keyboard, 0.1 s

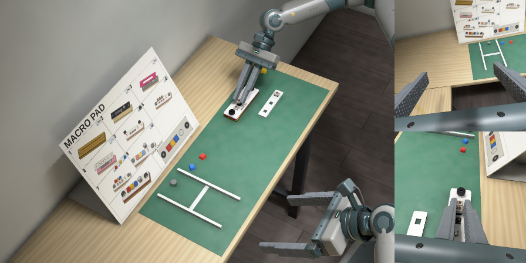R 77 1375 1292, -41 66 -63, -83 0 55, 14. L 131 1102 667, -72 58 37, 50 7 86, 128. Base. Camera 1423, -3 76 64, 100 4 0

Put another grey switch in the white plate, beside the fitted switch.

R> f2 x14
